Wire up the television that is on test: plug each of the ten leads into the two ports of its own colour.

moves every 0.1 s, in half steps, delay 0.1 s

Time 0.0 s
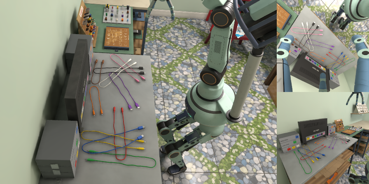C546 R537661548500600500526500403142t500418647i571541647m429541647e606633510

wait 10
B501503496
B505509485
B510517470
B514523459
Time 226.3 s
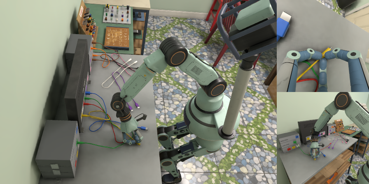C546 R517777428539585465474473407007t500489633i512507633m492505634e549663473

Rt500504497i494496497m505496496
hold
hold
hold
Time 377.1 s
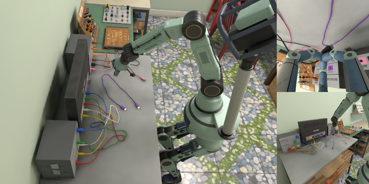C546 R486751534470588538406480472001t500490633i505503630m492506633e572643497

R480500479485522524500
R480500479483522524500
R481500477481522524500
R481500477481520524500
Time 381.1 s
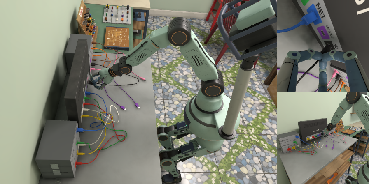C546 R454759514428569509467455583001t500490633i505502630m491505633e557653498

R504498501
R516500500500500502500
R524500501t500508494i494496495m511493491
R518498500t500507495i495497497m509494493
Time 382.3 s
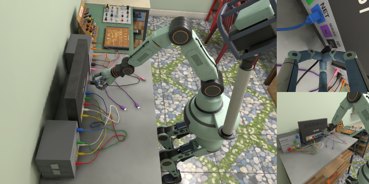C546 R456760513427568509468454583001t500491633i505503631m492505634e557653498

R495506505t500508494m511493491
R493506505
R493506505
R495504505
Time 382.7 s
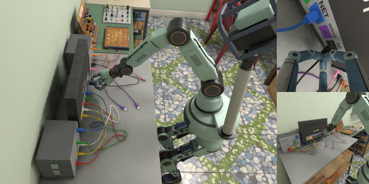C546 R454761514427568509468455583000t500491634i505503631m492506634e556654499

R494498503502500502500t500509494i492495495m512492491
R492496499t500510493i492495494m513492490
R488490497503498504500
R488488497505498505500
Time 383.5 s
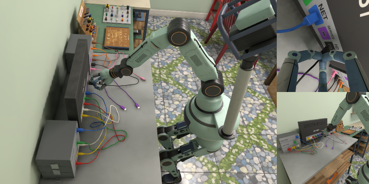C546 R454760513426566510468451581001t500490634i504503631m491505634e556654498

hold
hold
R496498499
R502496500502500500500
R502496498512500502500
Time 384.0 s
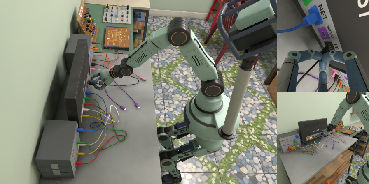C546 R454760514425566510468451581000t500491634i505503631m491505634e557653498

R503494494520500501500
R502496496516500500500t500508495i495497496m510494492
hold
hold
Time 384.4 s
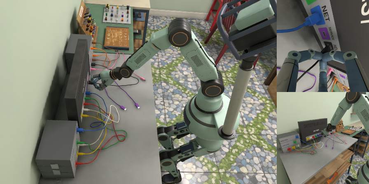C546 R454759513425564517468443576000t500491634i505503631m492506634e557653496

hold
R502500500495502495500
R502502498487504488500
R500502498486504486500
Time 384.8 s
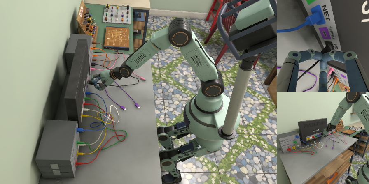C546 R455759513428568515467448578000t500491634i505503631m492506634e558652496

R500500498487504488500
R500500498493504493500
hold
hold
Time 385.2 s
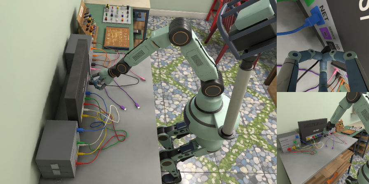C546 R455759512432572512466454582000t500491634i505503631m492506634e558652497

hold
hold
hold
hold
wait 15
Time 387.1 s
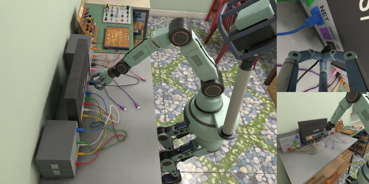C546 R455759512432572512466454582000t500491634i505503631m492506634e558652497

R500498500
hold
R500498502
R498502504
hold
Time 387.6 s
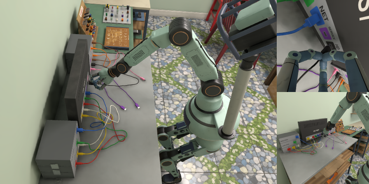C546 R455759512432572512466454582000t500491634i505503631m492506634e558652497

R498502502
R498502502
R498502502
R498502502
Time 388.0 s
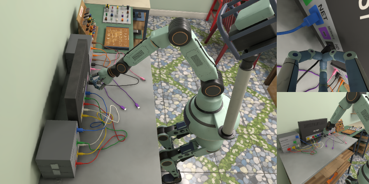C546 R454760513432573512466454582001t500491634i505503631m492506634e557653497

R496500501
R494500501
R492500499t500508494i494496495m511493491
R492500499t500509494i493495495m512492491
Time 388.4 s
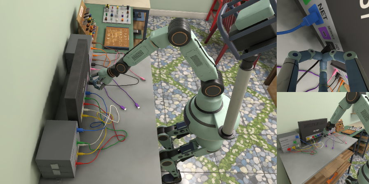C546 R454760513432573512466454582000t500491634i505503631m492506634e557653497

Rt500510493i492495494m513492490
Ri491495493m513492489
hold
R494498503500500502500t500511491i490494491m515490487
R491498505502496512500t500514489i486492488m518488483
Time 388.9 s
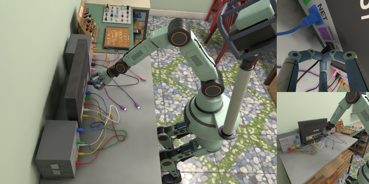C546 R454760513432573512466454582000t500491634i505503631m492506634e557653497

R487498504505490523500t500515488i486491487m519488482
R482500500505490521500
R478500499504494515500
R474498499i486491487
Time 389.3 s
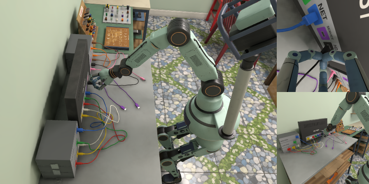C546 R453760514424564511468448579000t500491633i505503631m492506634e555654498

R472500498
hold
R474498501
hold
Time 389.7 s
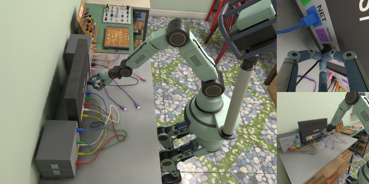C546 R452760514423563511468447578001t500490633i504502630m491505633e555655498

hold
R486498500t500514490i488493490m518490485
R498498500t500512493i491495494m514492489
R502498500t500510494i493497495m512493491
R504498501t500509495i495497496m510494492
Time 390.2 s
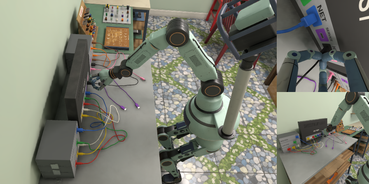C546 R452760513422562511468447578000t500490634i504502631m492505634e555654498

R506498501t500504496i499499498m506496494
R508498501t500496498i506504500m498500497
R508498501t500491499i511506501m492503498
R508498499t500490500i511507502m491504499
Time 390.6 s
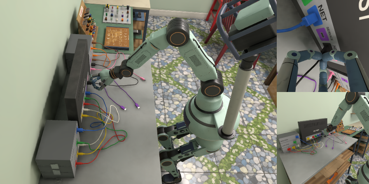C546 R453759514422562511468447578007t500487632i509505631m491505631e556654498

R506498499
R506496501t500497500i504502501
R508490501m499501501
R514482500
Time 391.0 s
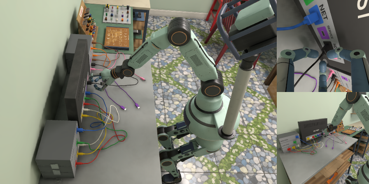C546 R455758514422562511468446578023t500480633i516509632m483509632e558653498

R526472503503498494500t500501500
R537462511506498487500
R552464523509498477500
R560472534510500469500
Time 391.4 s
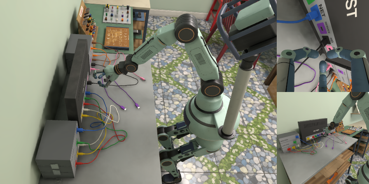C546 R465751517430570513461447575022t500481633i517509633m483510633e567646497

R563482542508500467500
R563490544507500465500
R563496546503500464500
R559502546501500464500
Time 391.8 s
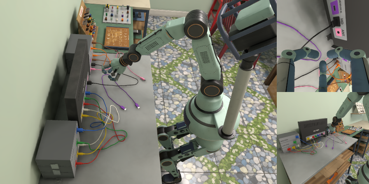C546 R479749527450585516448456573022t500481633i517509633m483510633e575642498

R557506546497500463500
R556508548495500463500
R556510548494500465500
R553510545492500467500
